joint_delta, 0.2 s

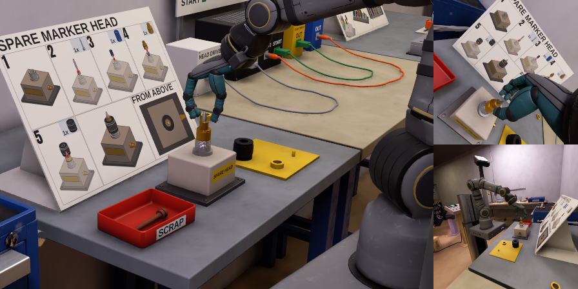R joints -55 -15 -56 122 -11 31 -4, 457 -10 140, 0 0 -100, 99 14 0, 26, tips 13 20 105, 21 58 106, 5 58 105. Torso joints 515. Base. Camera -309 904 536, 59 -73 -36, -77 -64 5

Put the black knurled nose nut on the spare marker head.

R430456415412528598378520t500489500i499512499m500511500 B500500500
